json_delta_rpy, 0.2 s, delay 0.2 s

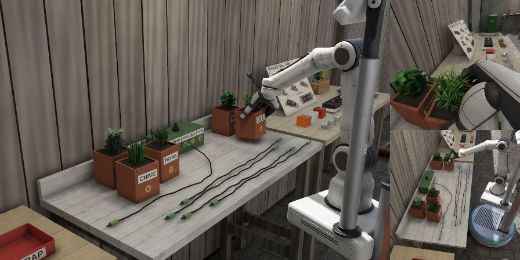R 717 -63 989, 63 19 -76, 34 -94 5, 106, tips 17 -4 178, 29 123 178, 5 124 178, -19 124 173, -41 126 155. Base. Camera -813 1206 1573, 80 -50 -33, -53 -85 0

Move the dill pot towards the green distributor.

{"arm": {"position": {"x": -5.9, "y": 39.5, "z": -1.1}, "grip": 0.67}}
